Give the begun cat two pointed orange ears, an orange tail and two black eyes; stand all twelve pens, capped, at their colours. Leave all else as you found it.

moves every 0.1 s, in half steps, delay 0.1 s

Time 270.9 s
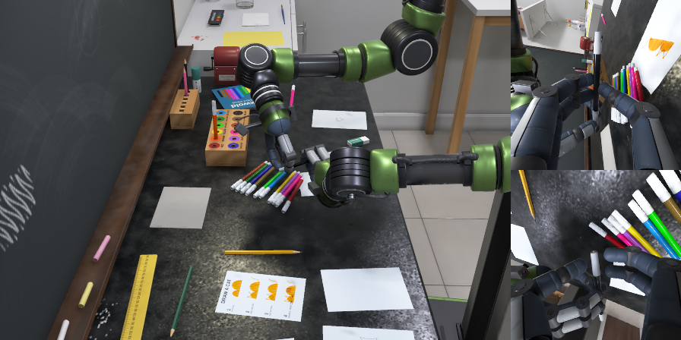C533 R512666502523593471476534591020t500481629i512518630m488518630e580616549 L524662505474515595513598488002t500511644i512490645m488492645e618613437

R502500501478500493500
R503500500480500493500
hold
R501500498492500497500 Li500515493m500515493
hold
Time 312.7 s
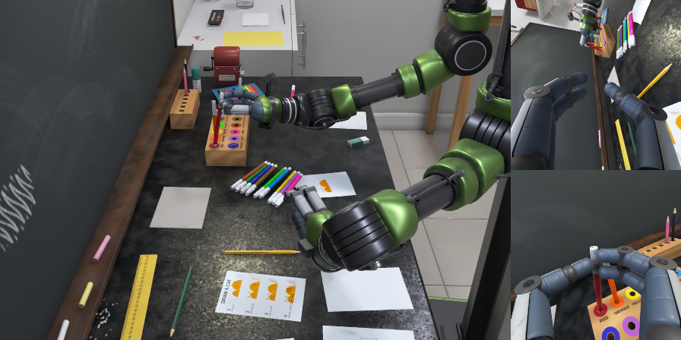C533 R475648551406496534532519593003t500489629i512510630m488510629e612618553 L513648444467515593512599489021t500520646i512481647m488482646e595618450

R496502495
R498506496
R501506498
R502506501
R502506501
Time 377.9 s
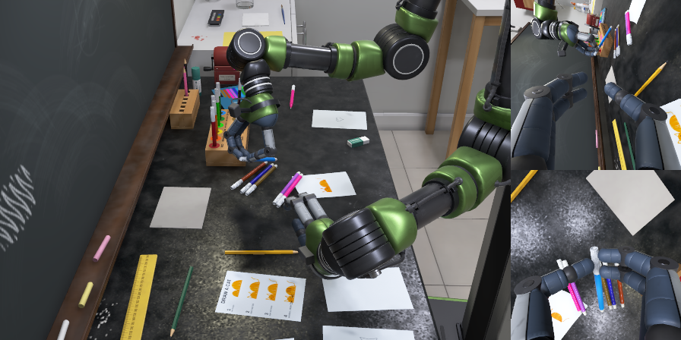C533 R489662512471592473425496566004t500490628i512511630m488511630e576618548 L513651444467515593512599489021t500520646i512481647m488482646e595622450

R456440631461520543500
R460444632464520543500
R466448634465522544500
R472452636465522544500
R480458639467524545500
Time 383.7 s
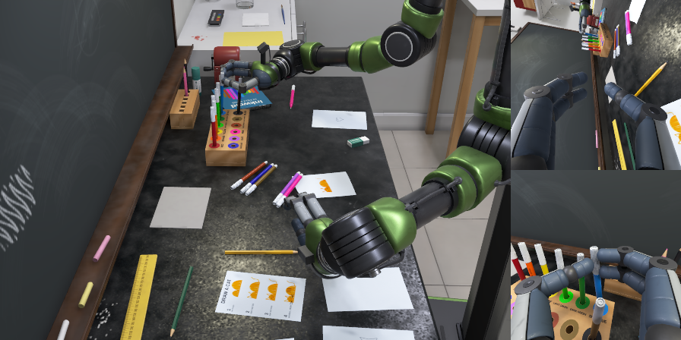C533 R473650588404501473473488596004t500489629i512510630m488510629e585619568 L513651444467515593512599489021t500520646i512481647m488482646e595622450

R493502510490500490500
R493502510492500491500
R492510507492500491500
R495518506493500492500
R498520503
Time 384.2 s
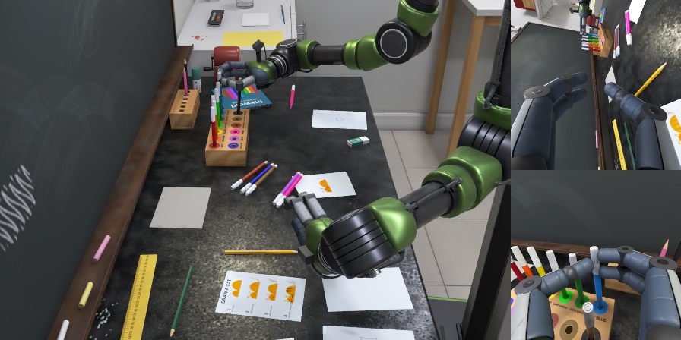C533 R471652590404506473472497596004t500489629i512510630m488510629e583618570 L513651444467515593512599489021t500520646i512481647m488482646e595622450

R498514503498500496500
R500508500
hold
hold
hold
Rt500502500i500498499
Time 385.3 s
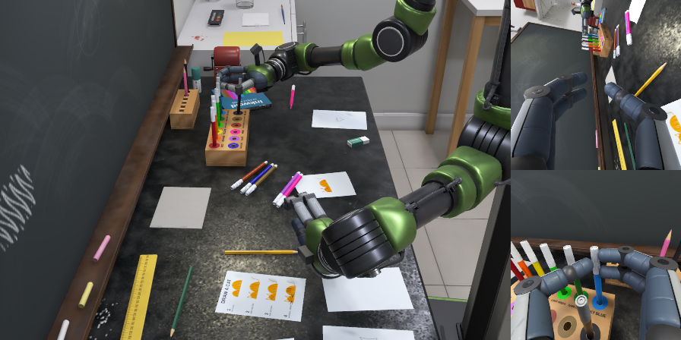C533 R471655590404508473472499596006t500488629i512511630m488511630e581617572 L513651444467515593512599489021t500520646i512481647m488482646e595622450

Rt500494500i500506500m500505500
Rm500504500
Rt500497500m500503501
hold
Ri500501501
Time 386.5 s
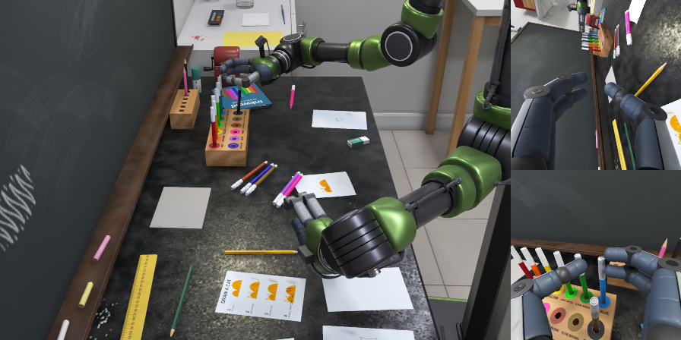C533 R475648589405510472471497596020t500481629i512518631m488518631e585619568 L513651444467515593512599489021t500520646i512481647m488482646e595622450

R530448405543480472500
R524470389549478464500
R524488383551480461500
R524510383549482457500
R524528383549484454500
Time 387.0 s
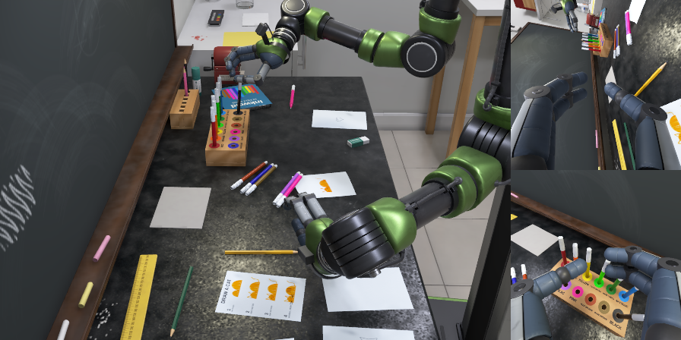C533 R481641567416543467454475585020t500481629i512518631m488518631e594622558 L513651444467515593512599489021t500520646i512481647m488482646e595622450

R522548385548486451500
R521564387547488450500
R520580391547490450500
R519590397547490450500
R515596405547490450500
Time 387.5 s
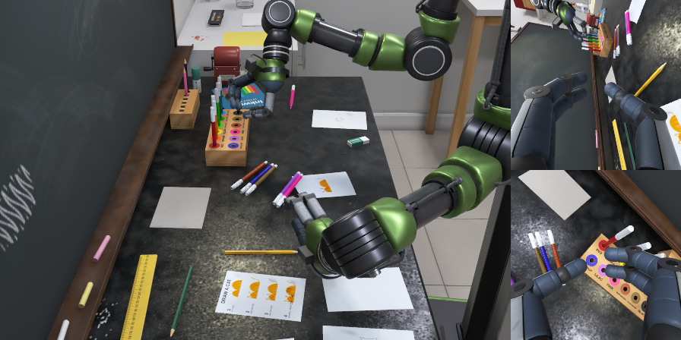C533 R486655542442580484436468569020t500481629i512518631m488518631e592621555 L513651444467515593512599489021t500520646i512481647m488482646e595622450

R514596413547490450500
R513588428542492456500
R511578444534492463500
R508564466523494472500
R503550485511494478500
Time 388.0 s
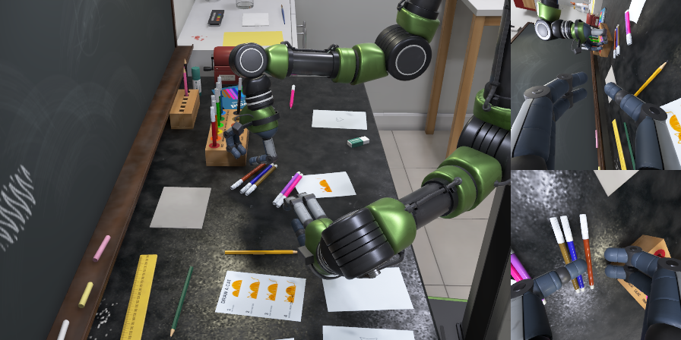C533 R489675526473596510421472555020t500481629i512518631m488518631e577618548 L513651444467515593513599489021t500520646i512481647m488482646e595622450

R501530496504496488500
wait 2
R502498501500500500500
hold
R502500501
R502508501
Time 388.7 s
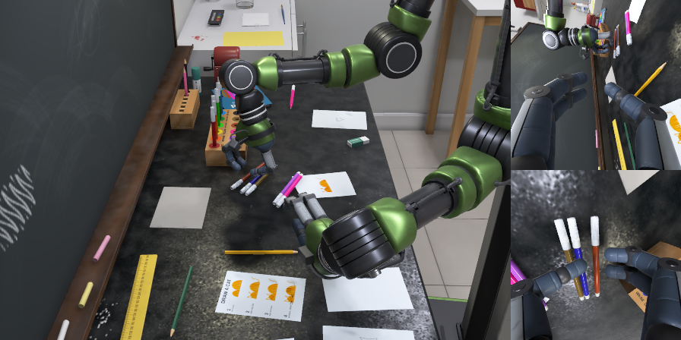C533 R490681525480597513418476552020t500481629i512518631m488518631e571616545 L513651444467515593512599489021t500520646i512481647m488482646e595622450

R500518500
R500520500
R501516498
R499508494
R494504488
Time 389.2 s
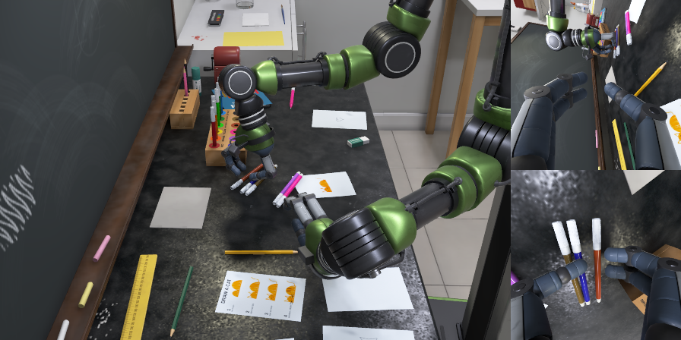C533 R489684525480597513418476552019t500482629i512518631m488518631e570616545 L513651444467515593512599489021t500520646i512481647m488482646e595622450

R486502475t500498502
R479502465
R475502457t500497503
R475502457
R482502467t500496503
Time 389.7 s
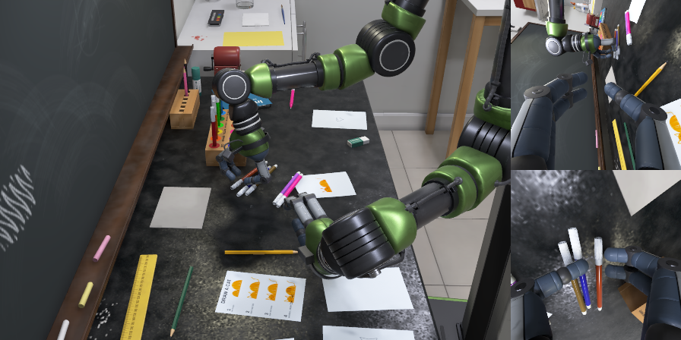C533 R486684519480597513418476552018t500483628i512518631m488518631e565613543 L513651444467515593512599489021t500520646i512481647m488482646e595622450

R489502477t500496503
R495494489498500499500t500495503
R500488493498500496500
R502488491494500491500
R501492486489500485500
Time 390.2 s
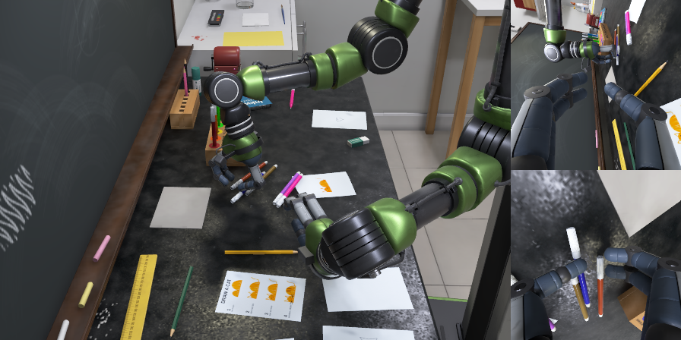C533 R483683514481597513418477552021t500480631i512518631m488518631e561611540 L513651444467515593512599489021t500520646i512481647m488482646e595622450

R503500480485500477500t500501499
R505504476481500471500t500502498
R504502478483500473500
R504500481485502477500t500502499
R502500487489502485500
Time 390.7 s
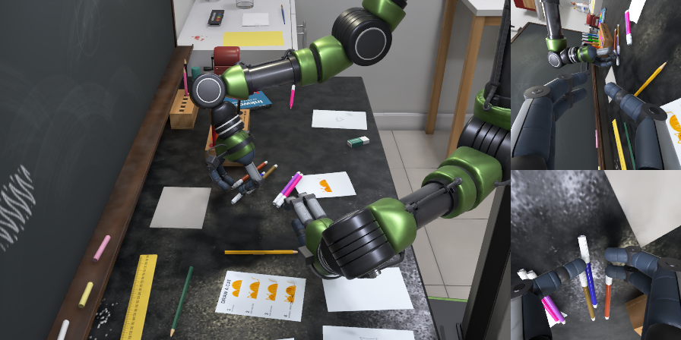C533 R484683509498600502415497553021t500480630i512518631m488518631e551605539 L513651444467515593512599489021t500520646i512481647m488482646e595622450

R503500492493500490500
R502500497
hold
hold
hold
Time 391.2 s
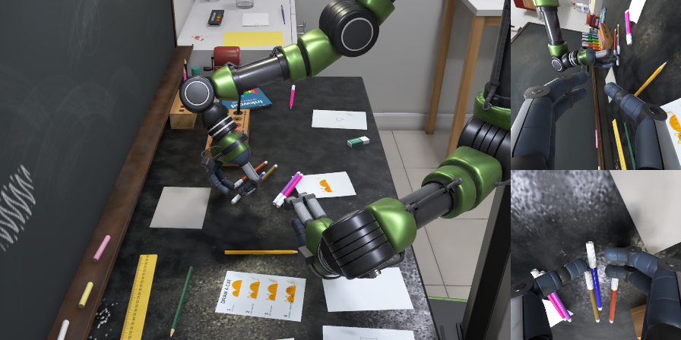C533 R484683507506600497416507553020t500481630i512518631m488518631e545600538 L513651444467515593512599489021t500520646i512481647m488482646e595622450

R506504499497498498500
R508510496496496495500
R508518496496496495500
R505522496
R504518498
R503510500
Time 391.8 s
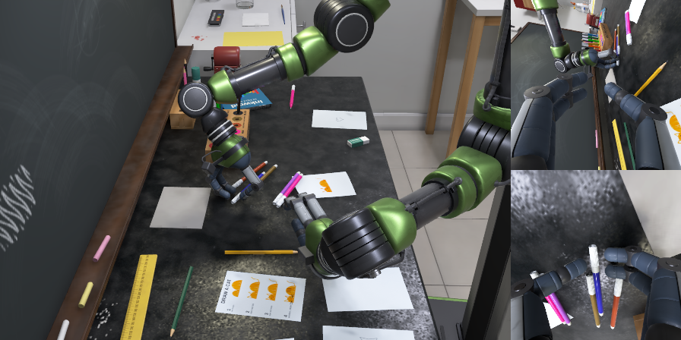C533 R485686506509600495415510552020t500481630i512518631m488518631e542597537 L513651444467515593512599489021t500520646i512481647m488482646e595622450

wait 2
Rm500502502
Ri500502502
hold
Rt500504500i500498502m500498502
Rt500505500i500497502m500497502
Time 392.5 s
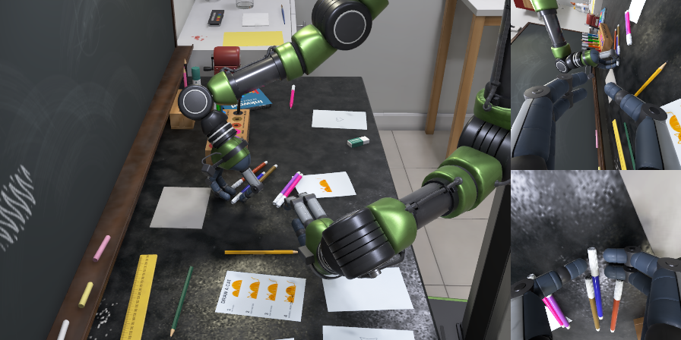C533 R484687506508600495415509552019t500481630i512517629m488517629e541596537 L513651444467515593512599489021t500520646i512481647m488482646e595622450

Rt500505500i500496501m500496501
Rt500505500i500496501m500496501
Rt500505500i500496501m500496501
Rt500505500i500496501m500496501
Rt500501500i500496501m500501501
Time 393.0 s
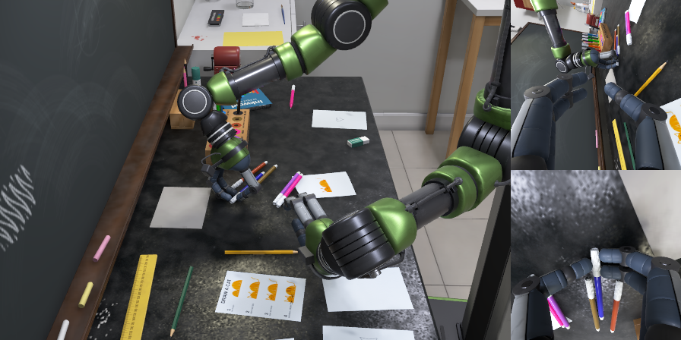C533 R484687506508600495415510552006t500488629i512512630m488512630e540596537 L513651444467515593512599489021t500520646i512481647m488482646e595622450

Rt500501499i500500499m500499500
Rt500503498i500499499m500499499
hold
hold
hold
R505496504498502503500
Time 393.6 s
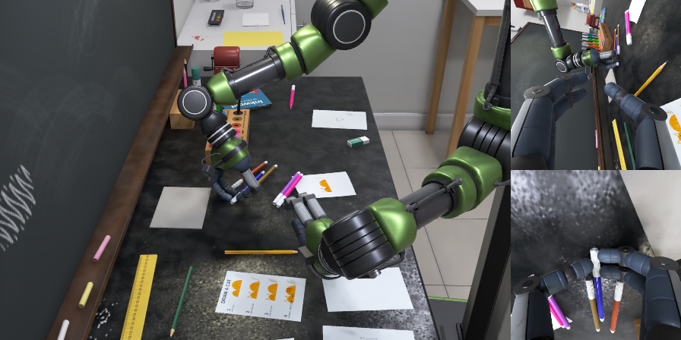C533 R484687506508600495415510552005t500489629i512511629m488511629e540596537 L513651444467515593512599489021t500520646i512481647m488482646e595622450

R505482504497502508500
R506460505495506516500
R506436505492508524500m500498499
R510416510485512534500i500498499
R510404517478512541500
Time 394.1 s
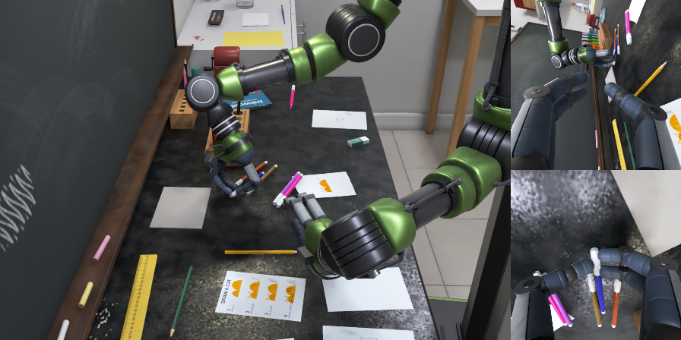C533 R485682506500600492416504554004t500490629i512511630m488511630e551605540 L513651444467515593513599489021t500520646i512481647m488482646e595622450

R511410533466512542500
R511426550456508540500
R510440564447506538500
R510446572444504539500
R510448574443506540500
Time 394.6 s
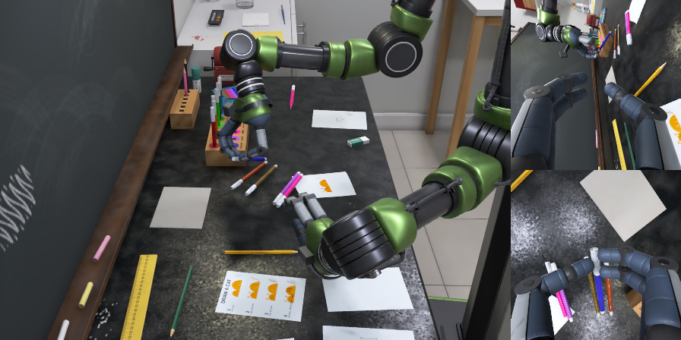C533 R486664513470590468421495561004t500490629i512511630m488511630e574617550 L513651444467515593512599489021t500520646i512481647m488482646e595622450

R510448574445508541500m500498499
R511448573448512541500
R510448572449514542500
R510450572451516543500
R510452572452518545500
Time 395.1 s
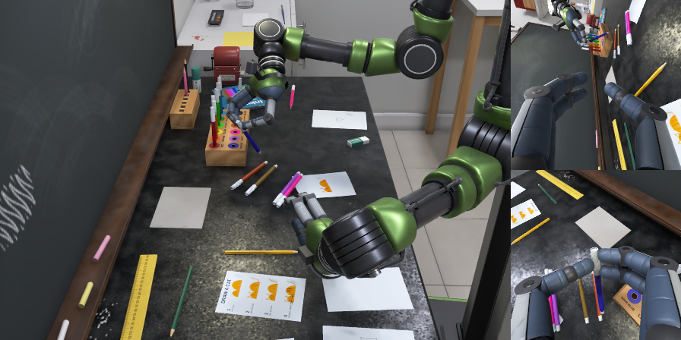C533 R487652529444557440426498567004t500490629i512511630m488511630e590621556 L513651444467515593512599489021t500520646i512481647m488482646e595622450

R509454569455520544500
R505456564458520544500
R489476552467516535500
R470498538477512525500
R462512522488508513500
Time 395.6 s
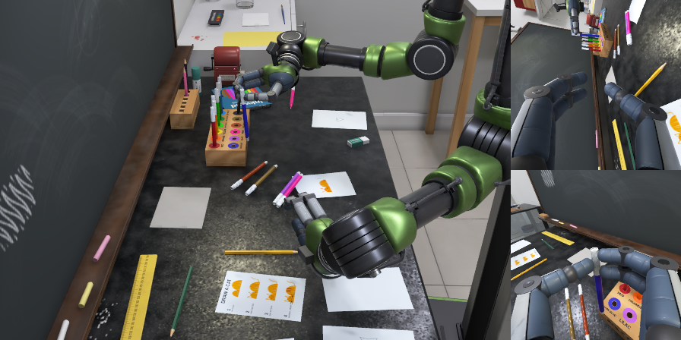C533 R487641543423514437437500577004t500490629i512511630m488511630e596622556 L513651444467515593512599489021t500520646i512481647m488482646e595622450

R466516510495504506500
R480510503
R493506500
Rt500501500
hold
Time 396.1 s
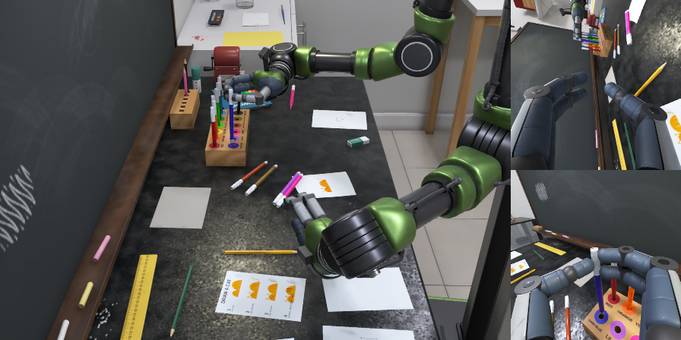C533 R481644546421505439439500579004t500490629i512511630m488511630e591621559 L513651444467515593512599489021t500520646i512481647m488482646e595622450

Ri500497499
Rt500502499
hold
Rm500498499
R504502498
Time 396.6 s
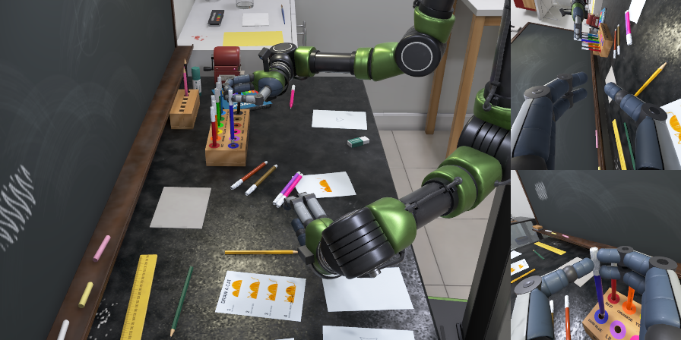C533 R481644546421505439439500579004t500489629i512510630m488511630e590621559 L513651444467515593512599489021t500520646i512481647m488482646e595622450

R505506496
R505510496
R503510500
R503510500
R502508501
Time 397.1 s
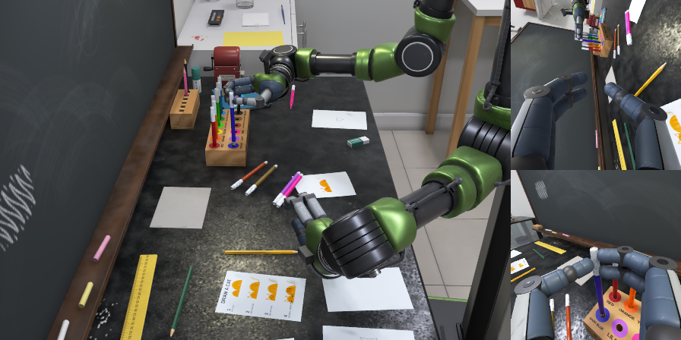C533 R481645545421505439439500579004t500489629i512510630m488510630e591621559 L513651444467515593512599489021t500520646i512481647m488482646e595622450

hold
hold
hold
R504500501498500503500
R508502503495500506500
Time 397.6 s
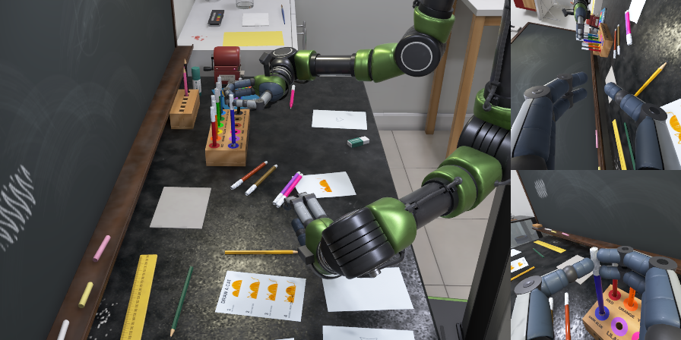C533 R481646546421505439439500579004t500489629i512510630m488510630e590621559 L513651444467515593512599489021t500520646i512481647m488482646e595622450

R511502508490500510500
R515502511488500513500
R517502515487500515500
R517502515487500515500
R518504513487500515500
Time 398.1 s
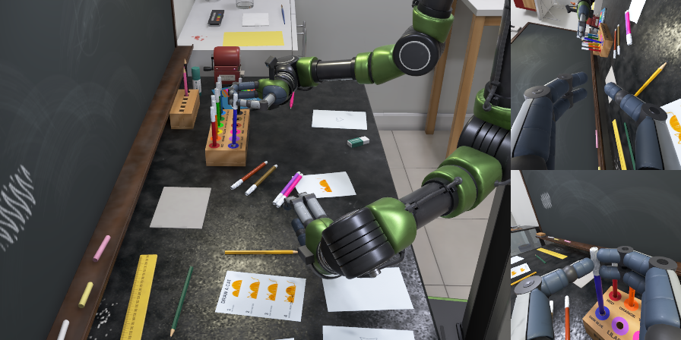C533 R483647548421494439439501579004t500489629i512510630m488510630e590621560 L513651444467515593512599489021t500520646i512481647m488482646e595622450

R516504512487500515500
R515504511488500513500
R512502511490500510500
R506502505
R500500500
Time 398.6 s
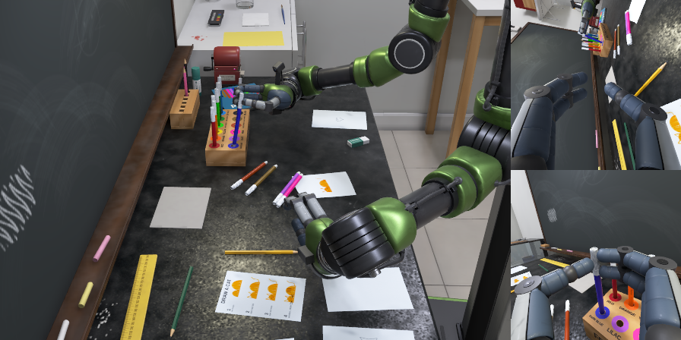C533 R486648550422480440439502579004t500489629i512510630m488510630e587620561 L513651444467515593512599489021t500520646i512481647m488482646e595622450

R496502495
R496502495
R498504496
R498506499
R500508500
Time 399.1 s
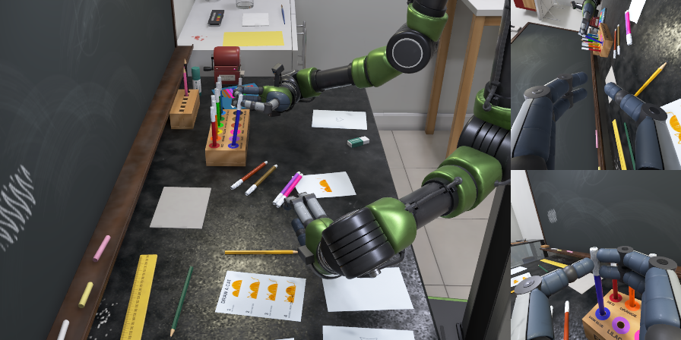C533 R486649550422480440439502579004t500489629i512510630m488510630e586620562 L513651444467515593512599489021t500520646i512481647m488482646e595622450

hold
R503504500
hold
R503500500
hold
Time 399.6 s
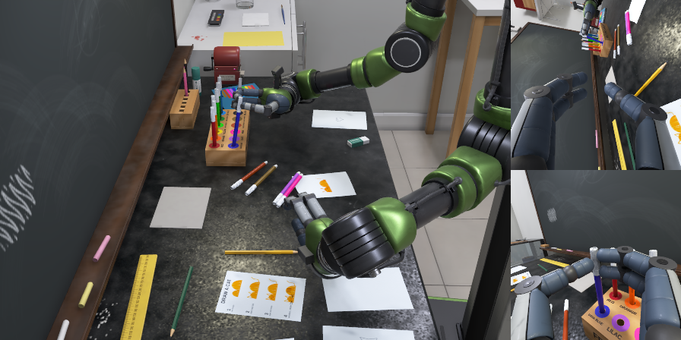C533 R486650550422480440439502579004t500489629i512510630m488510630e585620562 L513651444467515593512599489021t500520646i512481647m488482646e595622450

hold
R500498497502500497500
R496498495506500495500
R493498492509500492500
R492498494508500489500
R492498494508500489500
R493498492508500489500
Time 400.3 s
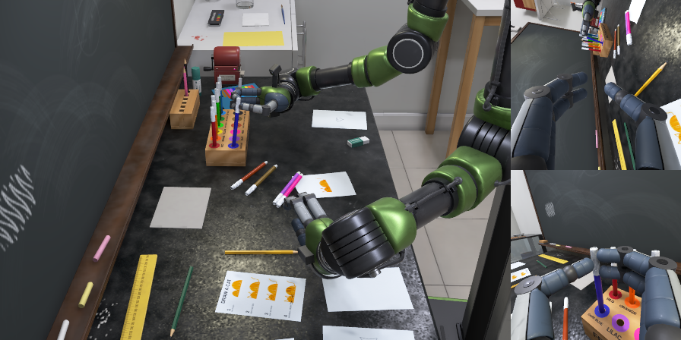C533 R484650549421486440439502579004t500489629i512510630m488510630e587620561 L513651444467515593512599489021t500520646i512481647m488482646e595622450

R493500492508500489500
R492500491508500489500
R492502491508500489500
R492502491510500490500
R493512492509500492500
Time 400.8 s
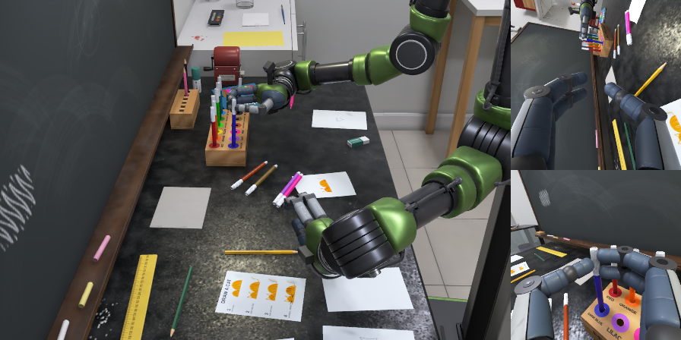C533 R482650547421497439439502579004t500489629i512510630m488510630e588621560 L513651444467515593512599489021t500520646i512481647m488482646e595622450

R494518495506500492500
R496520495
R500514497502500497500
R501508498
hold
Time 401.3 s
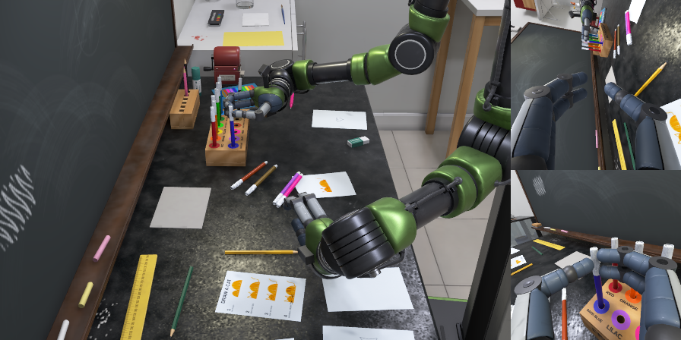C533 R480654546421504439439502579004t500489629i512510630m488510630e587620560 L513651444467515593512599489021t500520646i512481647m488482646e595622450

hold
hold
Rt500501499i500499499m500499500
Rt500501500i500499500m500499500
Rt500498500i500502500m500502500
Rt500497500i500503500m500503500
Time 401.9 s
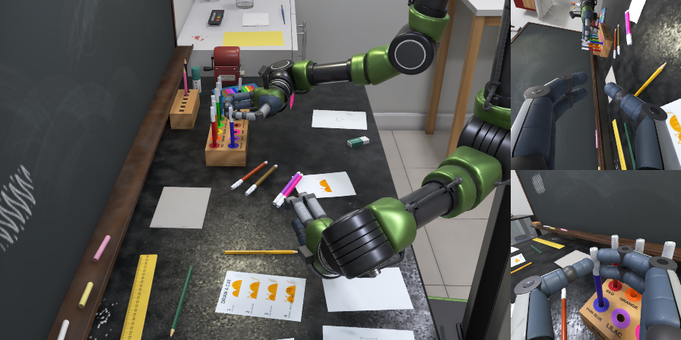C533 R480654546421505439439502579004t500489629i512510630m488510630e587620560 L513651444467515593512599489021t500520646i512481647m488482646e595622450

Rt500495500i500505500m500505500
Rt500494500i500506500m500506500
Rt500495500i500505500
hold
Rt500498500i500502501m500502501
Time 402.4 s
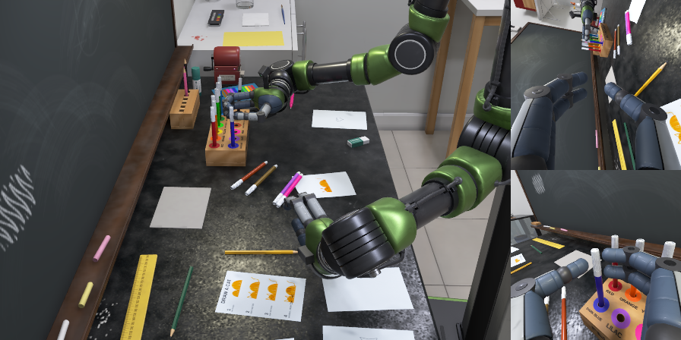C533 R480654546421505439439502579017t500482629i512516630m488517630e587620560 L513651444467515593512599489021t500520646i512481647m488482646e595622450

hold
hold
hold
R502488501
R502468501
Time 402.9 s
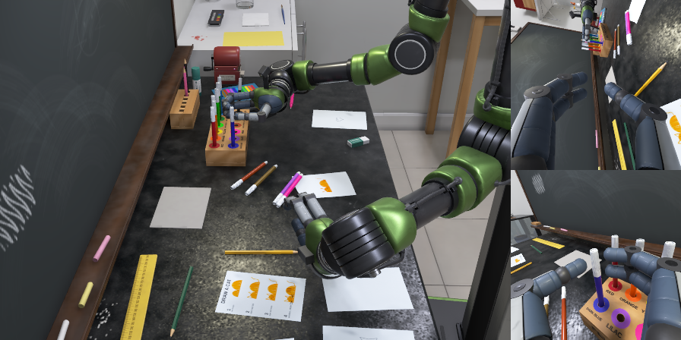C533 R480654546421505439439502579020t500481629i512517631m488518631e587620560 L513651444467515593512599489021t500520646i512481647m488482646e595622450

R508452503507500498500
R518446509517500490500
R533458512531502481500
R545480513545504473500
R551502508551504468500
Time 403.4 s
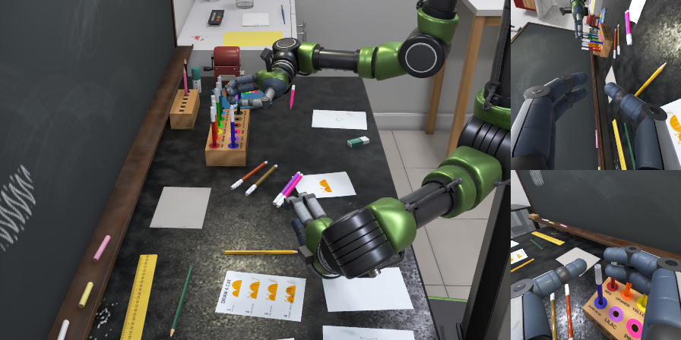C533 R484646547421518441439497580020t500481629i512517631m488518631e593621558 L513651444467515593512599489021t500520646i512481647m488482646e595622450

R551516498554502463500
R547526483552502459500
R545532469552500459500
R543540455551498458500
R541546441552494459500
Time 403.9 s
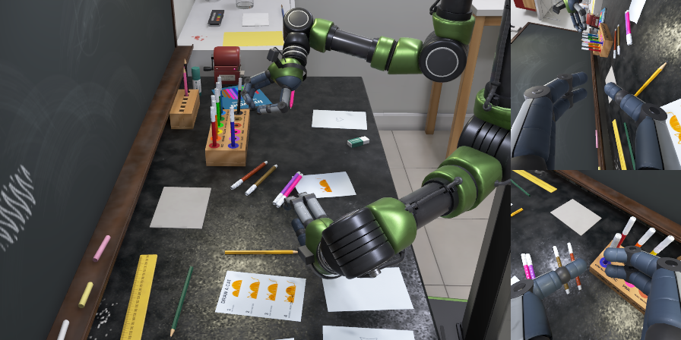C533 R495652545433561459437483576020t500481629i512517631m488518631e602622553 L513651444467515593512599489021t500520646i512481647m488482646e595622450

R539554427552492459500
R536560417553488462500
R533564408553486465500
R529566400555482466500
R525566402551482471500
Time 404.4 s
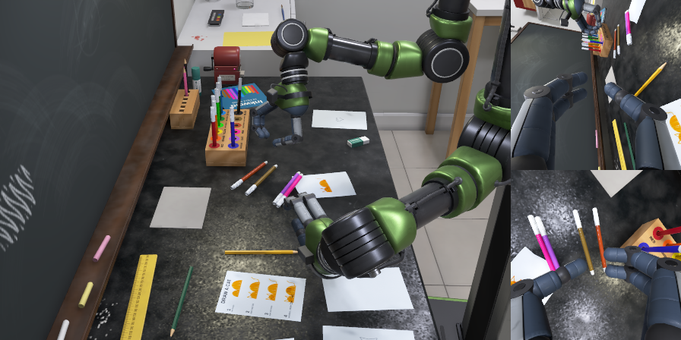C533 R503666528458590486426474562020t500481629i512517631m488518631e600622553 L513651444467515593512599489021t500520646i512481647m488482646e595622450

R520562415545484473500
R517556440533486479500
R509548467520490483500
R505534486511494488500
R502518497
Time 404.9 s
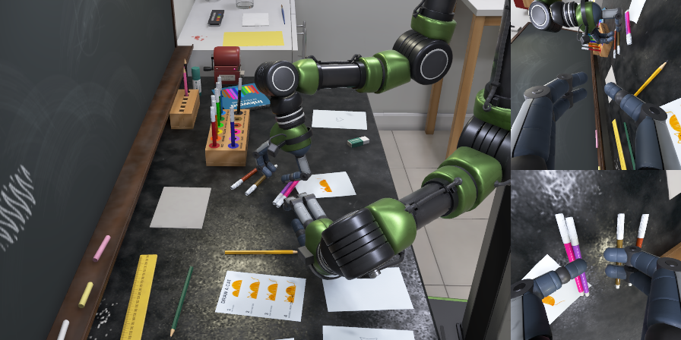C533 R507679514475596510415473546020t500481629i512517631m488518631e588621547 L513651444467515593512599489021t500520646i512481647m488482646e595622450

hold
hold
hold
R500510500500498497500
R497518500499498494500
R497522500501498496500
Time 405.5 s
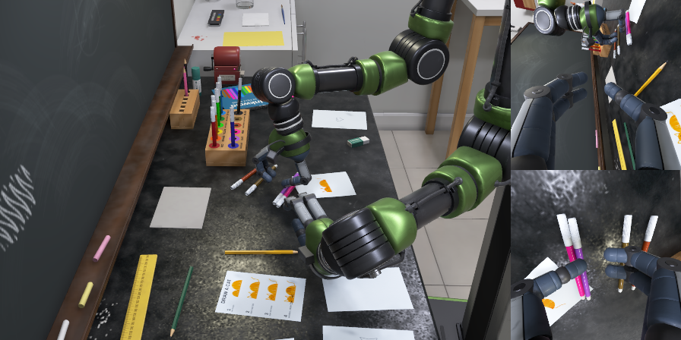C533 R507682513477597510414475544020t500481629i512517631m488518631e586620546 L513651444467515593512599489021t500520646i512481647m488482646e595622450

R498516499
R499508494
R497504488
R491504476t500498502
R483502465
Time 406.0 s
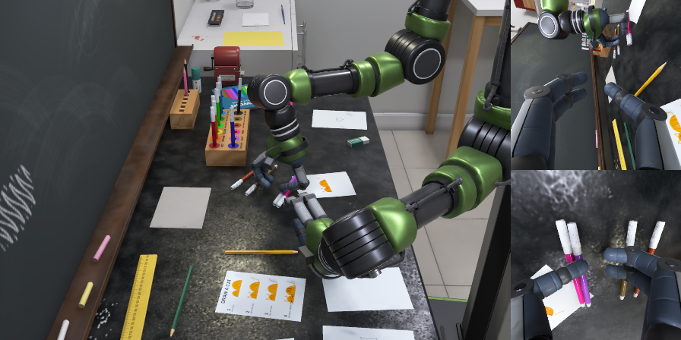C533 R506684512479597511413476544018t500483628i512517631m488518631e583620545 L513651444467515593512599489021t500520646i512481647m488482646e595622450

R481502459
R481502459500500500500t500496503
R486502468
R493500480t500495503
R497494490498500499500
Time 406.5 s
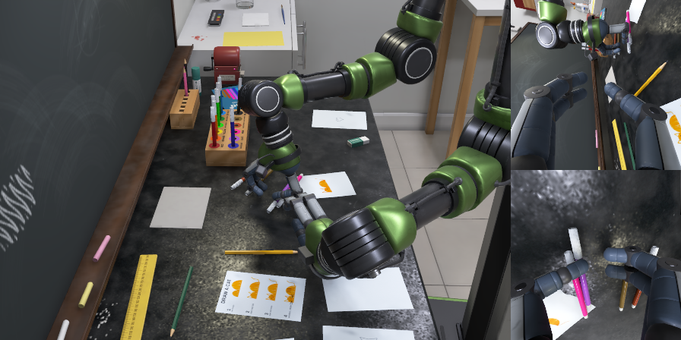C533 R502684504479597511413477544018t500483629i512517631m488518631e577618541 L513651444467515593512599489021t500520646i512481647m488482646e595622450

R500488493498500496500
R502488491494500491500t500496502
R503492485492500484500t500498501
R504498481488500476500t500502499
R507504478485500469500
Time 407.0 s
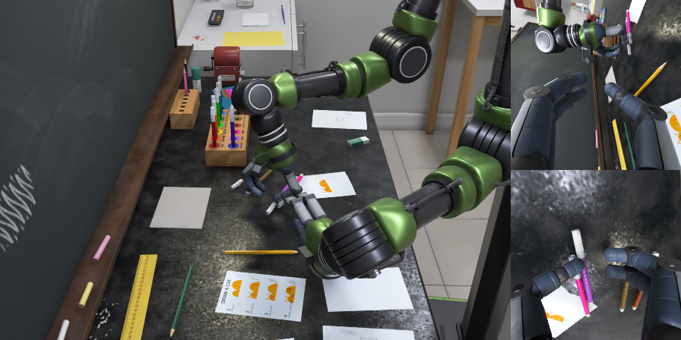C533 R502682501486599507412484544023t500478631i512517631m488518631e574616540 L513651444467515593512599489021t500520646i512481647m488482646e595622450

R505504476484500471500
R504502481488500476500
R505500486490500483500
R503500492494500488500
R502500497
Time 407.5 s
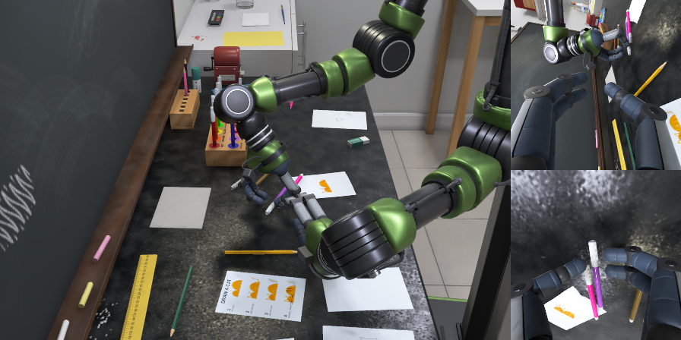C533 R503683497505600498411505545020t500480630i512517631m488518631e564612537 L513651444467515593512599489021t500520646i512481647m488482646e595622450

R503500500
hold
hold
R502512501497498498500
R502524501496498495500
R502526501
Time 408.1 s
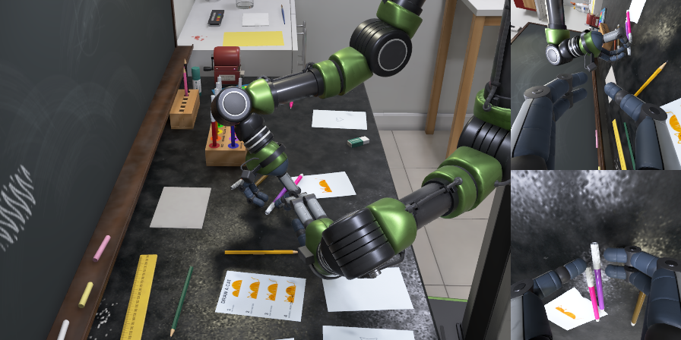C533 R503685496507600496411508544020t500480630i512517631m488518631e562611537 L513651444467515593512599489021t500520646i512481647m488482646e595622450

R500518500
hold
Ri500502501
hold
hold
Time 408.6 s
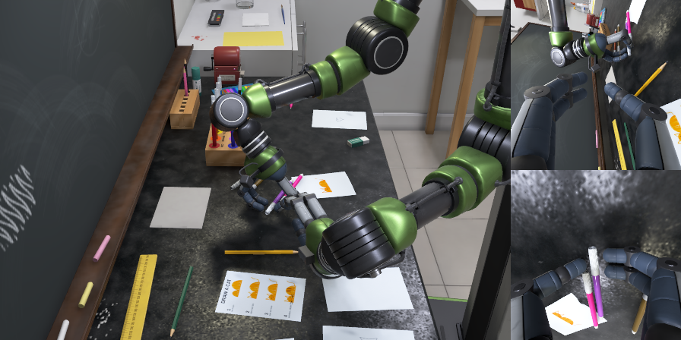C533 R503687496509600496411510544019t500480630i512517629m488517629e560610536 L513651444467515593512599489021t500520646i512481647m488482646e595622450

Rt500506499i500497501m500497501
hold
Ri500496501m500496501
Rt500505500i500496501m500497501
Rt500504500m500497501
Rt500504500i500496501m500497501
